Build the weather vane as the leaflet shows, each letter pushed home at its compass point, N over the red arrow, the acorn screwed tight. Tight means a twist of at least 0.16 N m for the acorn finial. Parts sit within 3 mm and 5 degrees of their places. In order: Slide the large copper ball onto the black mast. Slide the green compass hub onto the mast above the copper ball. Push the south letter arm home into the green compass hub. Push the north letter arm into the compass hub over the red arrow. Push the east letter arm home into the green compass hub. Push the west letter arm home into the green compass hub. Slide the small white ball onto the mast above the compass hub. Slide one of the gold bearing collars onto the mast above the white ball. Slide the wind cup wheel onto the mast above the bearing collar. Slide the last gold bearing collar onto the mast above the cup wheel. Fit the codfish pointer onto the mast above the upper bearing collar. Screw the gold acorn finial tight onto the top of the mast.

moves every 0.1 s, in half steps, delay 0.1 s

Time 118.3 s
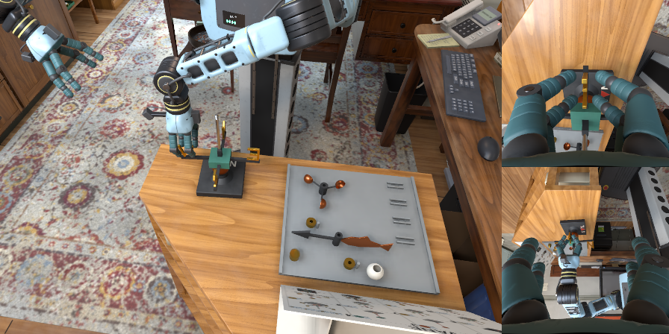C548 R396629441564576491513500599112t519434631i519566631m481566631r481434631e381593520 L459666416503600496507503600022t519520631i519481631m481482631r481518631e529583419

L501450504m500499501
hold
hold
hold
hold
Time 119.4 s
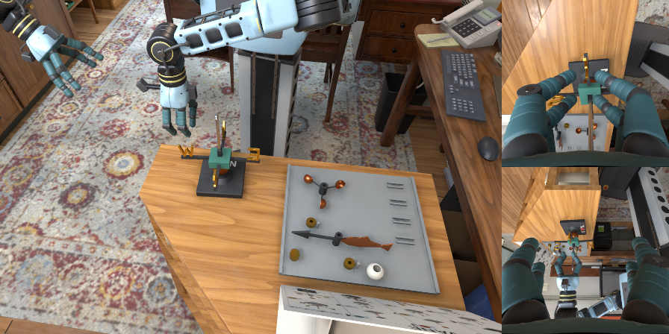C548 R396629442564576491513500599112t519434631i519566631m481566631r481434631e381593520 L460647415502600496521504598022t519519631i519481631m481481631r481518631e533575420

L574406439500572500500e578470487
L587418428502578500500e587480484
L598436423502582500500e591494483
L602450422504584500500e593506483
L606468424504584500500e591516485
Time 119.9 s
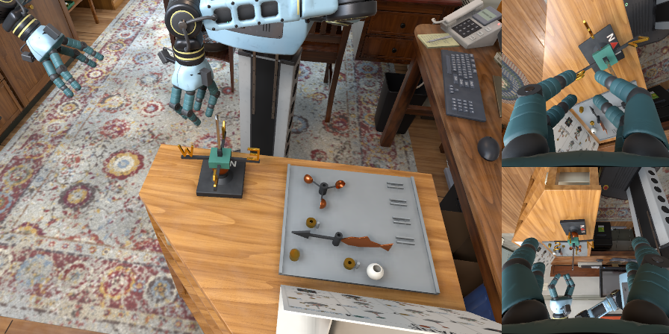C548 R396629441564576491513500599112t519434631i519566631m481566631r481434631e381593520 L475627402499600496570504572022t519519631i519481631m481481631r481518631e554570417

L608484427506584501500e586526486
L609504429508584501500e580532490
L611522433510584501500e574538491
L610540437512586499500e565540494
L610554439514584500500
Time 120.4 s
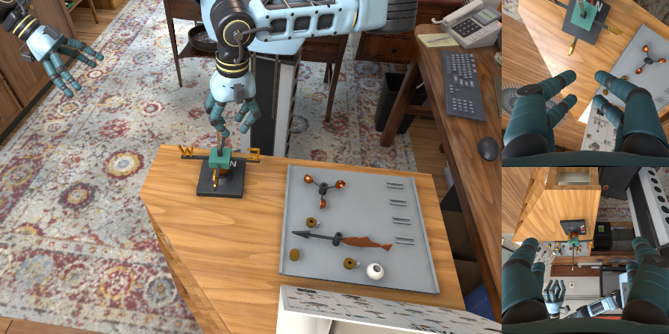C548 R396629441564576491513500599112t519434631i519566631m481566631r481434631e381593520 L497625387497600503598503520022t519519631i519481631m481481631r481518631e571576414

L610568443514584498500
L610578445515584496500
L609584447515584494500
L609586447515584492500e515536496
L609584449516584488500
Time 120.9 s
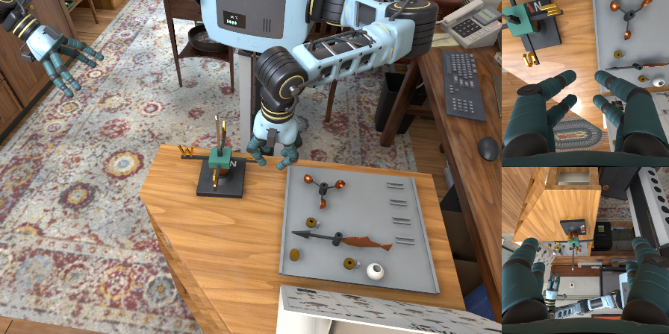C548 R396629441564576491513500599112t519434631i519566631m481566631r481434631e381593520 L516637377502599513595502468022t519519631i519481631m481481631r481518631e578585413

L609582449516584486500
L605578446517582480500
L604574444517580476500
L602568444516578470500
L600562444517576464500
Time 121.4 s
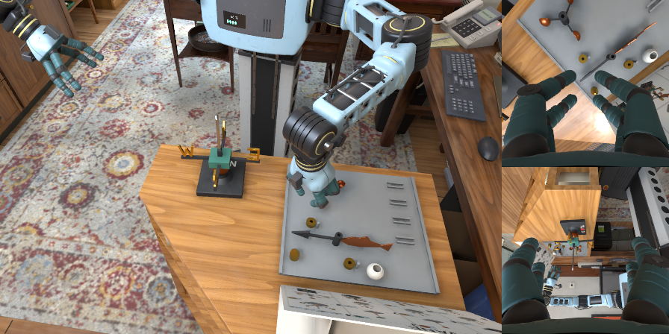C548 R396629441564576491513500599112t519434631i519566631m481566631r481434631e381593520 L540655364524595519557502418022t519519631i519481631m481481631r481518631e577593411

L596556443513574457500e449520488
L592550443510572453500
L590544442506570448500
L588540442503568444500
L586538442497564441500
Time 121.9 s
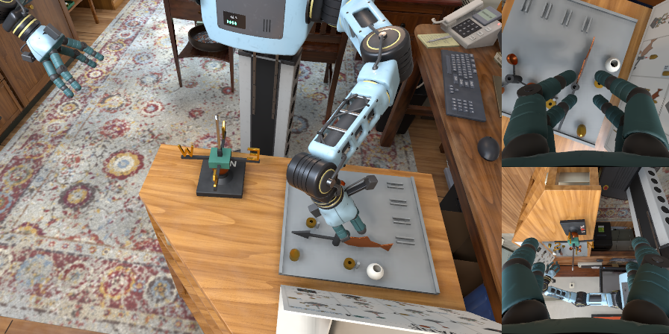C548 R396629441564576491513500599112t519434631i519566631m481566631r481434631e381593520 L558664354554583509515501401021t519519631i519481631m481481631r481518631e570597410

L579540445493562441500e494540501
L564550455492550451500e498548502
L544560469492538465500e496552501
L525550481493522479500e494542503
L511530491e494522501
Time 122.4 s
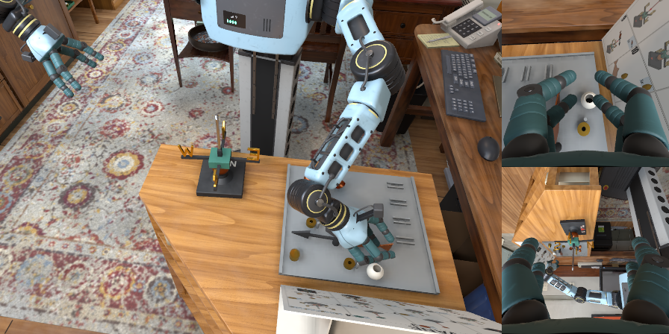C548 R396629441564576491513500599112t519434631i519566631m481566631r481434631e381593520 L575674342580557480475501403021t519519631i519481631m481481631r481519631e568608410

hold
hold
hold
hold
L504524500
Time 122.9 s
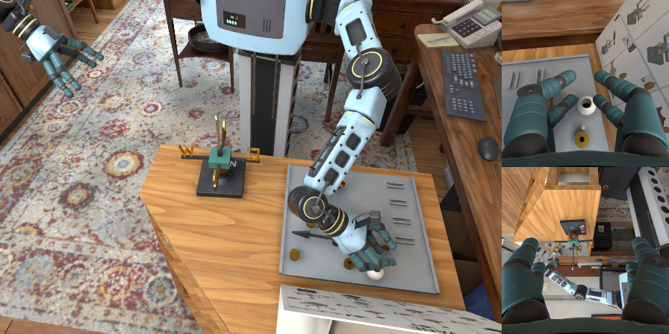C548 R396629441564576491513500599112t519434631i519566631m481566631r481434631e381593520 L575676342581554477472500404021t519519631i519481631m481481631r481519631e567609410

L506546499
L508564499
L508566497
L506558499
L504546499500502502500
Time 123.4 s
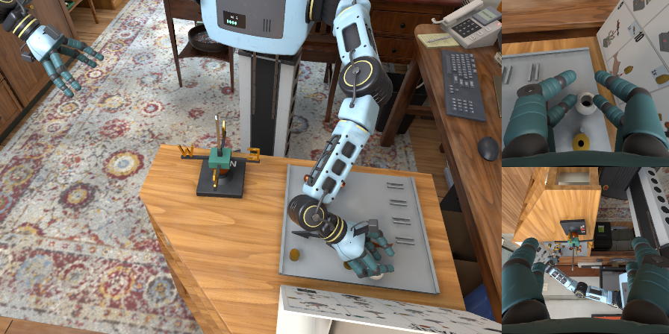C548 R396629441564576491513500599112t519434631i519566631m481566631r481434631e381593520 L576684341581554477473500404021t519519631i519481631m481481631r481519631e564615411

L504530500
Lm500504499
Lr500495499
Lm500507498r500494498
Lm500508498r500493498
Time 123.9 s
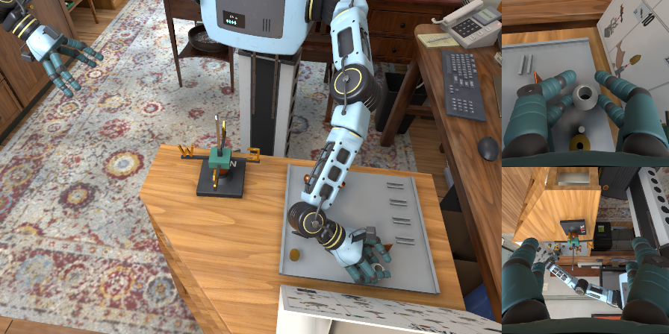C548 R396629441564576491513500599112t519434631i519566631m481566631r481434631e381593520 L577690341580555476472500404021t519519631i519481631m481476632r481524632e561620412

Lm500509498r500492498
L502486502r500491498
L500460504m500510497r500490497
L500434504m500511497r500489497
L499422506r500488497
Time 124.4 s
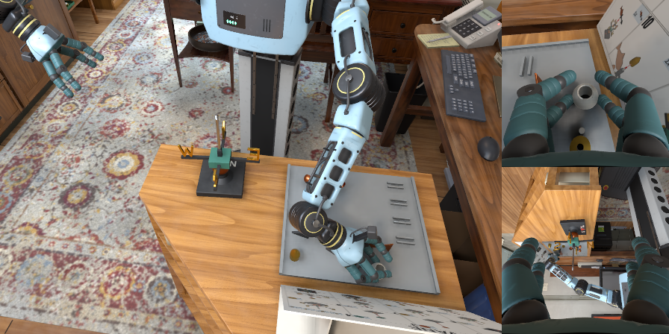C548 R396629441564576491513500599112t519434631i519566631m481566631r481434631e381593520 L577688341580555476472500404021t519519631i519481631m481477632r481524632e563618411

L499432506m500512497
L500458504m500513496r500487497
L500482502500500498500m500514496r500486496
L502496500r500485496
Lm500515496
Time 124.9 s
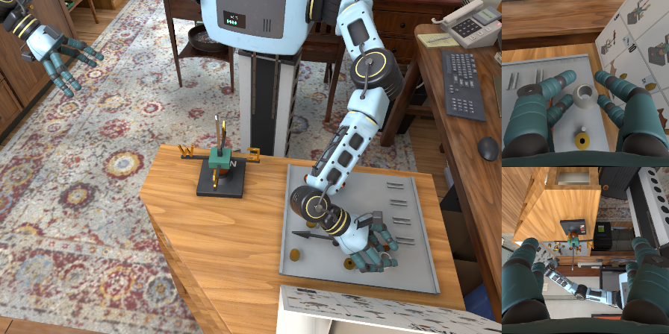C548 R396629441564576491513500599112t519434631i519566631m481566631r481434631e381593520 L576677341580555476472500404021t519519631i519481631m481477632r481523632e569609410

Lm500516495r500484495
L502504502r500483495
L504518502m500517495
L506534501m500518494r500482494
L506548501m500519494
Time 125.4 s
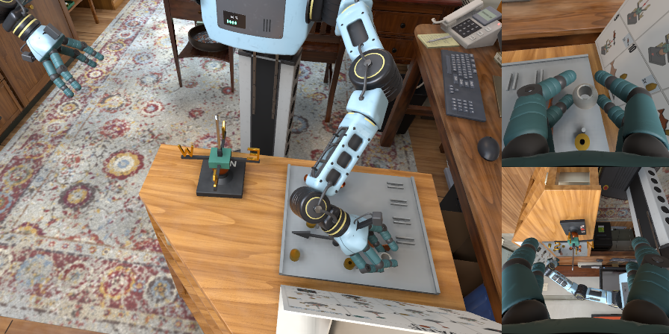C548 R396629441564576491513500599112t519434631i519566631m481566631r481434631e381593520 L577678341581554476472500404021t519519631i519481631m481477632r481523632e568611410

L506554499r500481494
L506550501m500520494r500480494
L504542500m500520493r500480493
L504532500m500521493r500479493
L502526502m500522492r500478492
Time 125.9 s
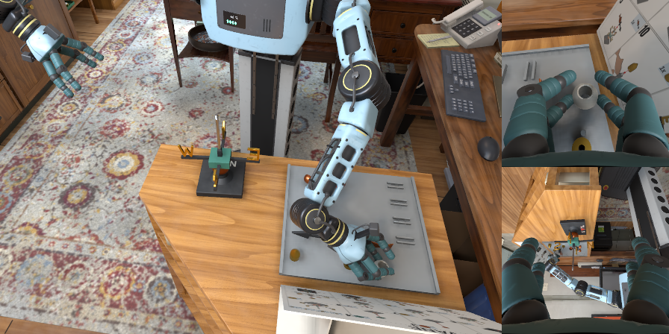C548 R396629441564576491513500599112t519434631i519566631m481566631r481434631e381593520 L577687341581554476472500404021t519519631i519481631m481477632r481523632e564618411

L502518502
Lm500523492r500477492
Lm500524491
Lr500476491
Lm500525491r500475491
Lm500525490r500475490
Lt500512500i500488500m500513493r500487493
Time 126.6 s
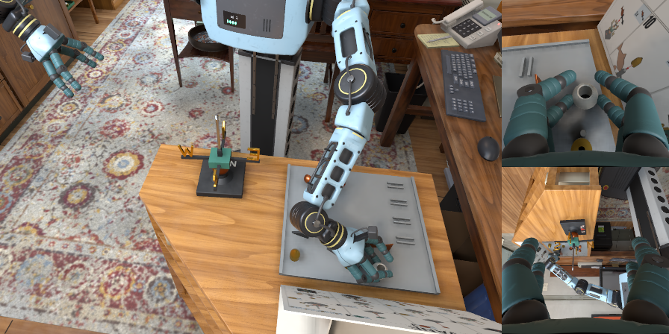C548 R396629441564576491513500599112t519434631i519566631m481566631r481434631e381593520 L577690341580554476471500404021t519519631i519481631m481478632r481523632e563619412

Lt500514500i500486500m500510494r500490494
Lm500508495r500492495
Lm500506496r500494496
Lm500504497r500495497
Lm500503498r500497498
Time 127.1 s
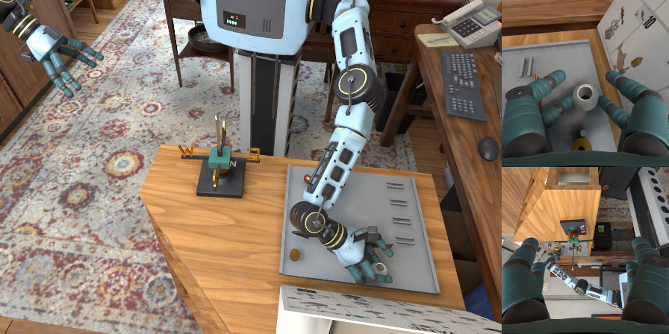C548 R396629441564576491513500599112t519434631i519566631m481566631r481434631e381593520 L578690341580554476471500404048t519533631i519468631m481477629r481524629e563619412

Lm500501500r500499500
Lm500500501r500501500
Lm500498501r500502501
Lm500497501r500503501
Lm500494501r500506502
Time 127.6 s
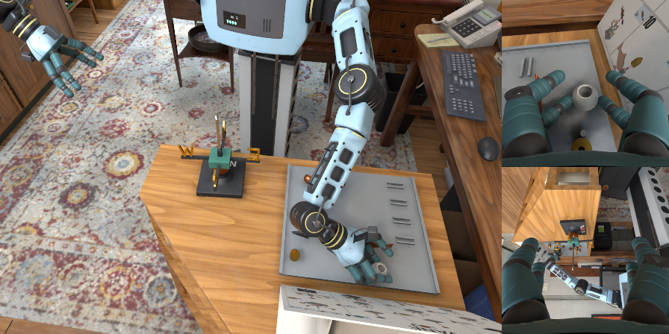C548 R396629441564576491513500599112t519434631i519566631m481566631r481434631e381593520 L578690341580554476471500404049t519533631i519467631m481475629r481525629e563619412

Lm500493502r500507502
hold
hold
L502504500r500502500
L504504500m500499500
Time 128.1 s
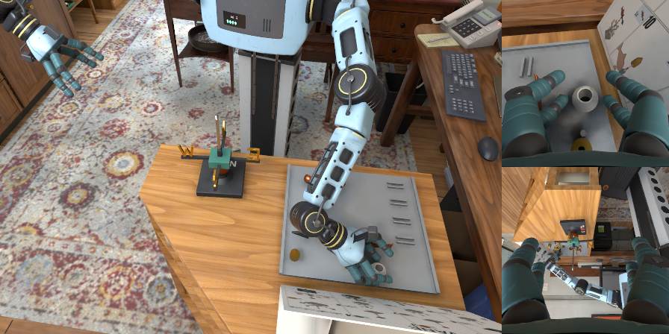C548 R396629441564576491513500599112t519434631i519566631m481566631r481434631e381593520 L578690341580554476471500404049t519533631i519467631m481468631r481532631e563619412

L508506499
L510506499500502502500
hold
hold
L504502500500500500500
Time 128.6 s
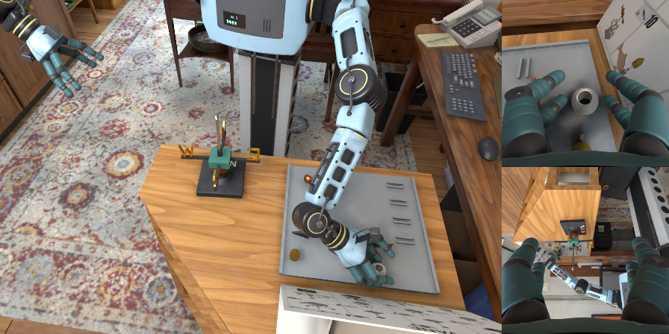C548 R396629441564576491513500599112t519434631i519566631m481566631r481434631e381593520 L579690341580555475471500404049t519533631i519467631m481467631r481533631e564619412

hold
hold
hold
hold
hold
